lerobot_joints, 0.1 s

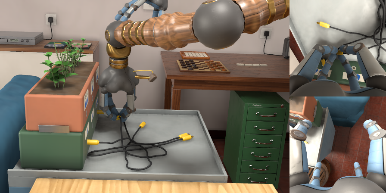R joints 61 76 -79 113 69 -79 164, 747 -269 309, 44 21 -87, -34 -87 -37, 195, tips 0 -110 179, 109 0 179, 0 109 179, -109 0 179. L joints 36 73 -98 85 79 -72 12, 742 108 63, 2 -18 -98, -77 62 -13, 20, tips 0 22 178, 14 1 175, 2 -18 177, -17 -3 177. Torso joints 361. Camera 495 1308 510, 13 -95 -30, -99 -14 3
{"right_j1.pos": 61.2, "right_j2.pos": 75.8, "right_j3.pos": -79.0, "right_j4.pos": 113.4, "right_j5.pos": 68.8, "right_j6.pos": -78.7, "right_j7.pos": 164.1, "right_grip.pos": 100, "right_thumb_x.pos": 0.0, "right_thumb_y.pos": -109.6, "right_thumb_z.pos": 178.9, "right_index_x.pos": 109.4, "right_index_y.pos": 0.0, "right_index_z.pos": 179.0, "right_middle_x.pos": 0.0, "right_middle_y.pos": 109.4, "right_middle_z.pos": 179.0, "right_ring_x.pos": -109.4, "right_ring_y.pos": 0.0, "right_ring_z.pos": 179.0, "left_j1.pos": 35.7, "left_j2.pos": 72.9, "left_j3.pos": -98.0, "left_j4.pos": 85.5, "left_j5.pos": 78.5, "left_j6.pos": -71.9, "left_j7.pos": 11.8, "left_grip.pos": 10, "left_thumb_x.pos": 0.0, "left_thumb_y.pos": 21.7, "left_thumb_z.pos": 177.9, "left_index_x.pos": 14.0, "left_index_y.pos": 1.1, "left_index_z.pos": 174.6, "left_middle_x.pos": 1.8, "left_middle_y.pos": -18.2, "left_middle_z.pos": 176.6, "left_ring_x.pos": -17.4, "left_ring_y.pos": -2.8, "left_ring_z.pos": 176.7, "t1.pos": 360.9}

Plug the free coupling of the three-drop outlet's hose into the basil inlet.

{"right_j1.pos": 61.2, "right_j2.pos": 75.8, "right_j3.pos": -79.0, "right_j4.pos": 113.5, "right_j5.pos": 68.8, "right_j6.pos": -78.7, "right_j7.pos": 164.1, "right_grip.pos": 100, "right_thumb_x.pos": 0.0, "right_thumb_y.pos": -109.6, "right_thumb_z.pos": 178.9, "right_index_x.pos": 109.4, "right_index_y.pos": 0.0, "right_index_z.pos": 179.0, "right_middle_x.pos": 0.0, "right_middle_y.pos": 109.4, "right_middle_z.pos": 179.0, "right_ring_x.pos": -109.4, "right_ring_y.pos": 0.0, "right_ring_z.pos": 179.0, "left_j1.pos": 39.5, "left_j2.pos": 74.1, "left_j3.pos": -99.0, "left_j4.pos": 91.1, "left_j5.pos": 75.1, "left_j6.pos": -70.3, "left_j7.pos": 21.4, "left_grip.pos": 3, "left_thumb_x.pos": 0.0, "left_thumb_y.pos": 14.9, "left_thumb_z.pos": 174.8, "left_index_x.pos": 10.2, "left_index_y.pos": -0.3, "left_index_z.pos": 172.5, "left_middle_x.pos": 0.4, "left_middle_y.pos": -9.2, "left_middle_z.pos": 171.6, "left_ring_x.pos": -9.2, "left_ring_y.pos": -0.4, "left_ring_z.pos": 172.0, "t1.pos": 360.4}
